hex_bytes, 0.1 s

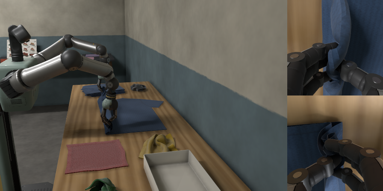R -210 609 1469, -13 99 -3, -97 -14 -21, 0, tips 0 0 141, 23 -5 141, 0 15 149, -23 -3 143. L -303 545 1940, -8 100 -1, 97 8 21, 1, tips 0 6 142, 23 -3 144, 0 -14 147, -23 -5 144. Base. Camera 674, 0 29 96, 100 0 0

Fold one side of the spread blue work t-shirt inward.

8007B08127ED800800FFF8008008008008008008008008008008008007FC8B083780E8057FFFFF800800800800800800800800800800800800800800800
